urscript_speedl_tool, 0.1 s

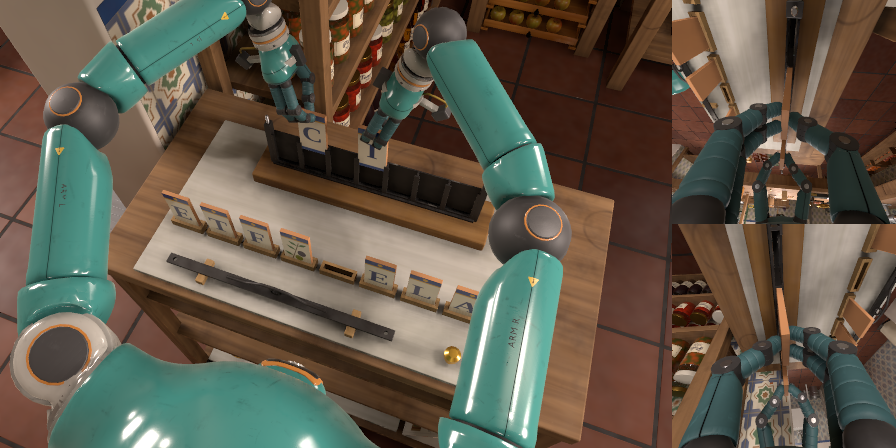R 50 725 605, -34 94 6, -33 -6 -94, 2, tips 0 -9 145, 12 10 146, -12 10 146. L -71 718 649, 29 94 -17, 36 5 93, 2, tips 0 11 145, 12 -8 146, -12 -8 146. Base. Camera 941, -2 86 50, 100 2 0

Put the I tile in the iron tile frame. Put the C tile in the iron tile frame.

speedl(in_tool([0.053, -0.007, 0.146, 0.00, 0.00, 0.00]), a=5) # right
rq_move(255) # right
set_thumb([0.000, 0.000, 0.000]) # right
set_index([0.000, 0.000, 0.000]) # right
set_middle([0.000, 0.000, 0.000]) # right
speedl(in_tool([0.053, 0.006, 0.149, 0.00, 0.00, 0.00]), a=5) # left
rq_move(255) # left
set_thumb([0.000, 0.000, 0.000]) # left
set_index([0.000, 0.000, 0.000]) # left
set_middle([0.000, 0.000, 0.000]) # left
set_base([0.000, 0.000, 0.00])
